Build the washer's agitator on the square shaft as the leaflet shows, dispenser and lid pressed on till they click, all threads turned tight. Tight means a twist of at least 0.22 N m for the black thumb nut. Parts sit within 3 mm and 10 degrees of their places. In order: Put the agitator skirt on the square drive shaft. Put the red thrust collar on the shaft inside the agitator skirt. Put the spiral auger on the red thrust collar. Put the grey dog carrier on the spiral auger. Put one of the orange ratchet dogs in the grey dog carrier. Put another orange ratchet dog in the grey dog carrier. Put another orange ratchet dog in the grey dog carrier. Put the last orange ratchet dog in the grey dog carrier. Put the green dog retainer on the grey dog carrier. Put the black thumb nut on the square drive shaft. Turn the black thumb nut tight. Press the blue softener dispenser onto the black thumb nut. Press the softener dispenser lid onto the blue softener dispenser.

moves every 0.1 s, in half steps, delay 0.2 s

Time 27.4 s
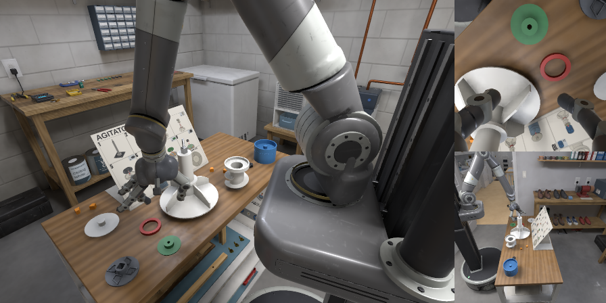C529 R446621388494597522402498483077t500448676i530618663m500548678r470622659e488468346

R463538497509504501500
R468536500509504501500r500503497
R474532502508504503500
R482528502508504503500
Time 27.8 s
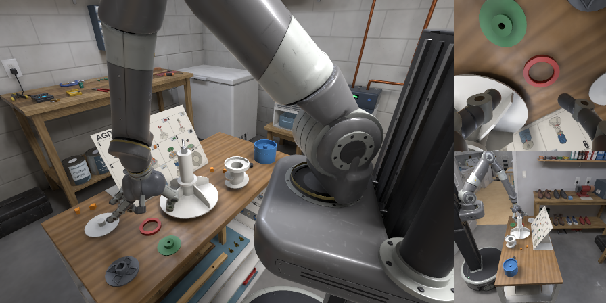C529 R437630387494596528401498487077t500448676i530619662m500548678r470623659e477478339

R490524501506502502500
R494518501504502501500
R497510501502502501500
hold
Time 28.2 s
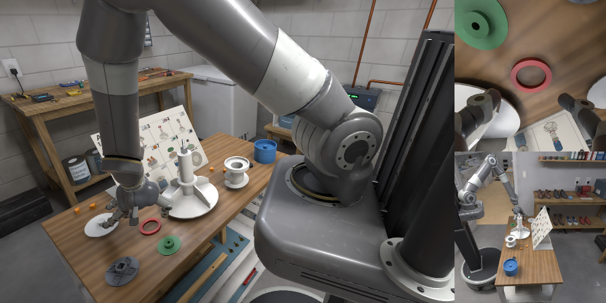C529 R433636388494594533401498489077t500448676i530619662m500548678r470622659e472484334

R500500500
hold
R500502500
R502512501
R502524501
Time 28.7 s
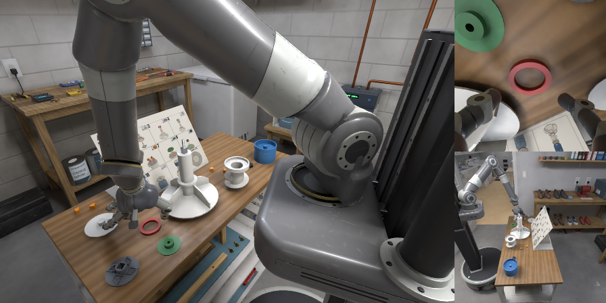C529 R433637388494594534401497490077t500448676i530619662m500548678r470622659e471485333

R500532500
R498534499
R501532498
R503526499
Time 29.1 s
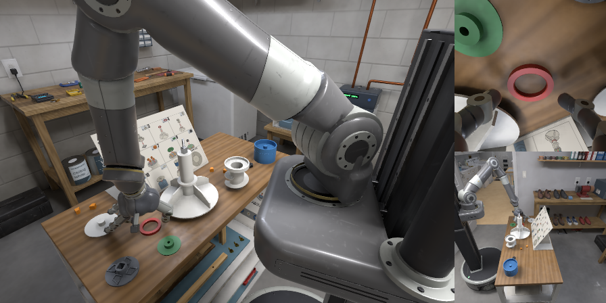C529 R433643388494594534401497490077t500448676i530619662m500548678r470622659e467491333

R500516500
hold
Rt500500501m500501500
hold
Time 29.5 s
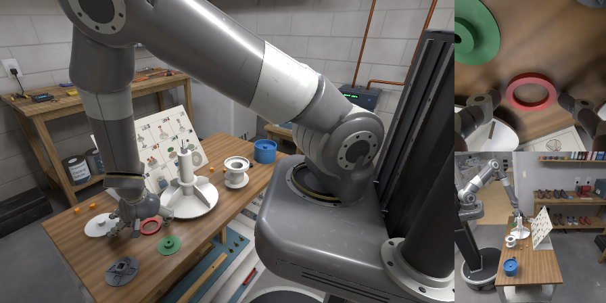C529 R433646388496594534401499490076t500449675i530619662m500548678r470622659e466492333

Rt500507495m500496496r500503498
Rt500508493m500495495
Rt500508493m500493493
R497506498t500509492m500494492
Rt500507493m500495492
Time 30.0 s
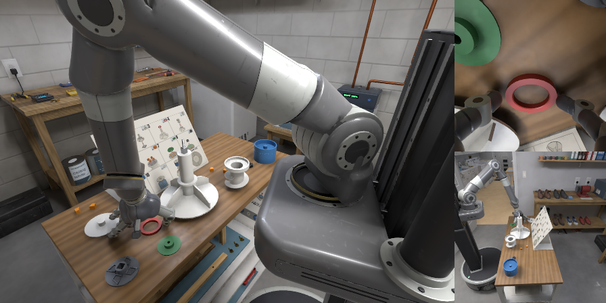C529 R433647388496594534401499490066t500453669i530619662m500543673r470624657e466493333

Rt500505499m500497501
Rt500502504i500504497m500495503r500496503
R502500501t500501504i500502498m500494501r500494505
Rt500502500i500501499m500494498
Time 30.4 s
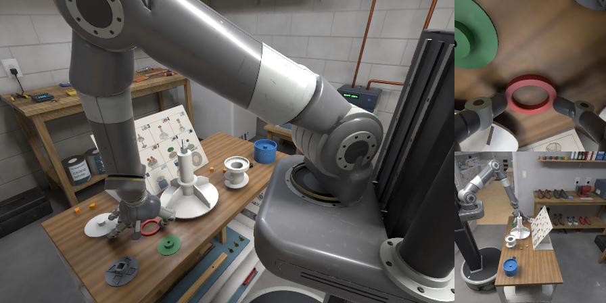C529 R433647388494594534401497490057t500459666i530619662m500539669r470623658e466493332

Rt500503499i500499501m500495498r500496504
Ri500496503r500495504
Rt500504498i500497503m500495498
R501502503
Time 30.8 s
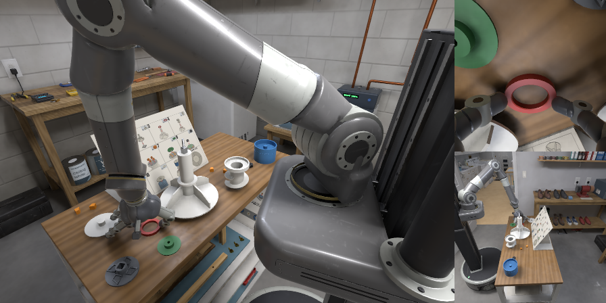C529 R433647388494594534401497490056t500459667i530619662m500538668r470617663e466493333

Rt500503499i500498501
R502500501i500499500
Ri500499500
R500500500t500502499i500498501
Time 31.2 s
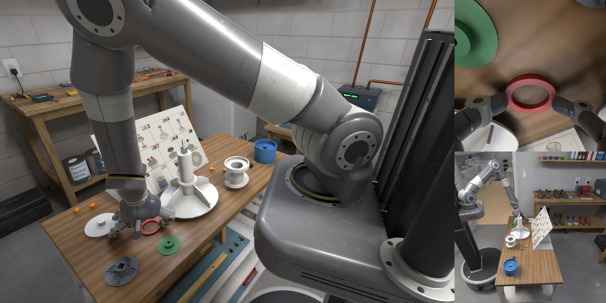C529 R433647388494594534401497490055t500460666i530616664m500538668r470614665e466493333

R500498500
hold
Rt500503499m500495498
R500500500t500503499i500499501m500495498r500498501
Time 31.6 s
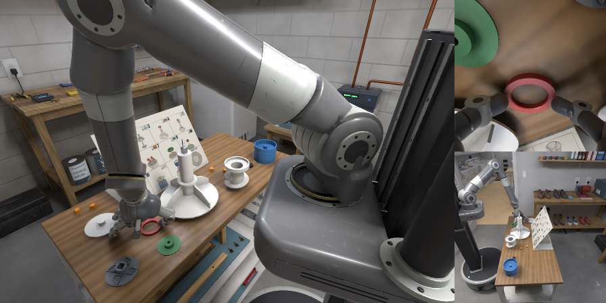C529 R433646388494594534401497490053t500461665i530614665m500536667r470614665e466493333

R500498500t500504499i500497502m500494498r500497502
R500492500i500496503m500493497r500496502
R500478500t500505498i500496503m500492497r500496503
R500466500t500506497i500496503m500491496r500496503
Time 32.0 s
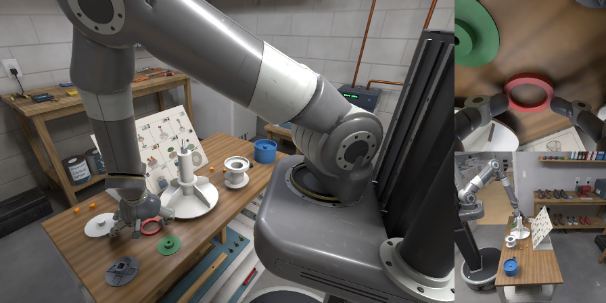C529 R433646388494594534401497490052t500461665i530612666m500536667r470612666e466492333

R500476500t500507497i500496503r500496503
Rt500508497i500496503m500490496r500496502
Rt500509497i500496502m500489496r500496502
R500500500t500509496m500487495r500496502
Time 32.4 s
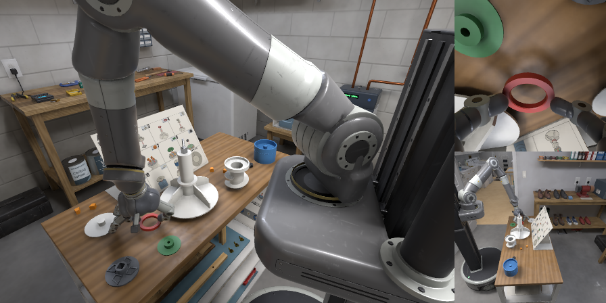C529 R433641388494594534401497490052t500460665i530607670m500536666r470606670e469488333

R500494500t500510496i500497501r500496502
R500474500t500511496i500496502m500485495r500496502
R500448500500502500500i500495503r500496502
R503422502500504500500t500512495i500495503m500483494r500496502
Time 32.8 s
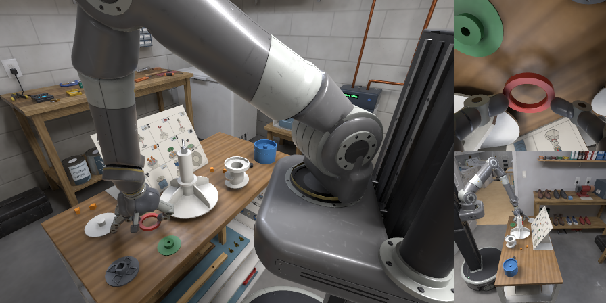C529 R433639388494594534401497490052t500460664i530602672m500536666r470602673e471486333

R506404506501506498500i500495502r500496502e560438497
R510398514499508497500e567438501
R516398523499508497500i500497501r500497502
R525400531501510496500
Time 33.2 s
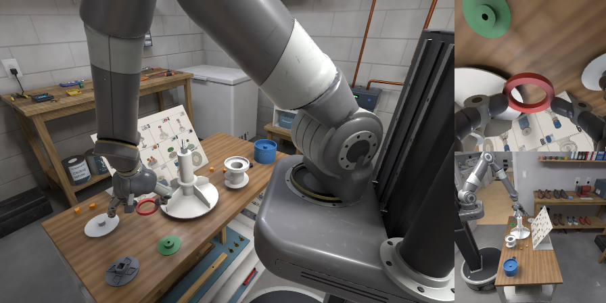C529 R434619389495594534400497494052t500460664i530596675m500536666r470597675e484473333

R530402537501510496500
R533406541501510496500
R536410546501512496500
R540414551501512496500
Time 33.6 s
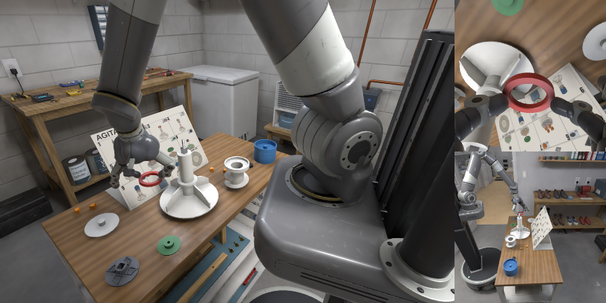C529 R440599396499594534400499499052t500460664i530595676m500536666r470595676e496463336

R544418556501510496500
R550424562501510496500
R551432563501512496500
R547454558499510497500
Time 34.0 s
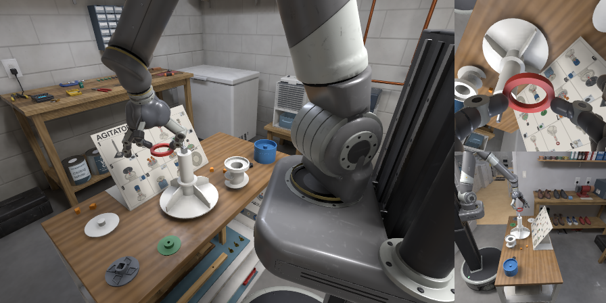C529 R449580407503594533400501507052t500460664i530595676m500536666r470595676e511456341

R540478551499508497500
R528510538501508496500
R516536523502508497500
R509560511
